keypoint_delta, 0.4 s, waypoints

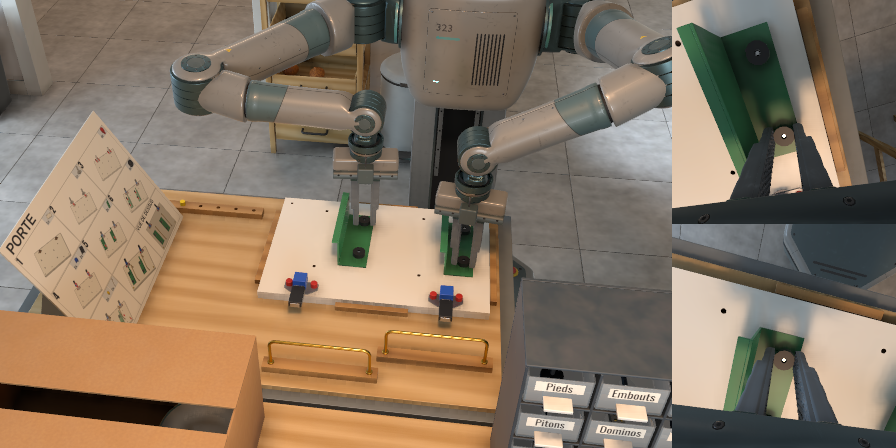R 51 1084 1303, 0 100 0, 100 0 -4, 24. L 245 1084 1175, 0 100 0, 96 0 -28, 24. Base. Camera 1935, -1 65 76, 100 1 0

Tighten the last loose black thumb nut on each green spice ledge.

R500499500535500516465500483 L500500500463500492540500507 B500500500
